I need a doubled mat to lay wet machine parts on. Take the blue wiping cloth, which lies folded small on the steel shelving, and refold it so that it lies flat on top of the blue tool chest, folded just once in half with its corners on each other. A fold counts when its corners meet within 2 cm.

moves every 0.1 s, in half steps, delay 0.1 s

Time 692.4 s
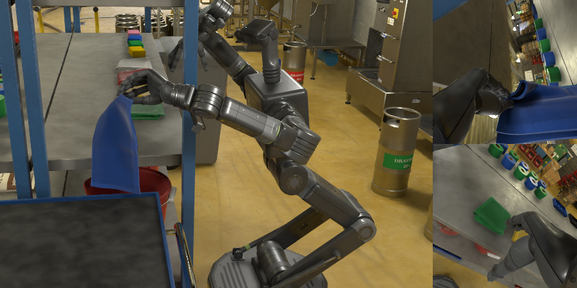C523 R480619694500600500401500483096t515488623i521606624m504606625r487607622l472604602e487598771 L443608574405518474531536412000t518461626i521445627m505450626r488453622l472451610e561640585

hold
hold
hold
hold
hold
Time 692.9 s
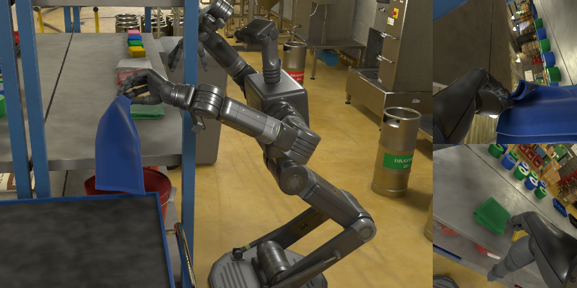C523 R480619694500600500401500483096t515488623i521606624m504606625r487607622l472604602e487598771 L443608574405518474531536412000t518461626i521445627m505450626r488453622l472451610e561640585

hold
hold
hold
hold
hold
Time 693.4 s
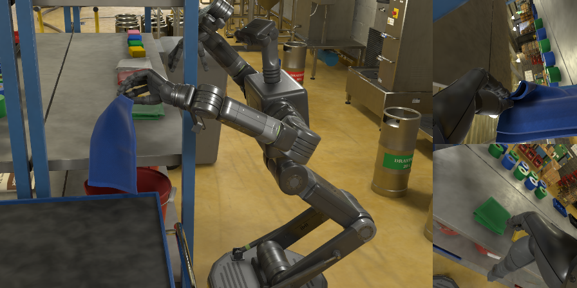C523 R480619694500600500401500483096t515488623i521606624m504606625r487607622l472604602e487598771 L443608574405518474531536412000t518461626i521445627m505450626r488453622l472451610e561640585

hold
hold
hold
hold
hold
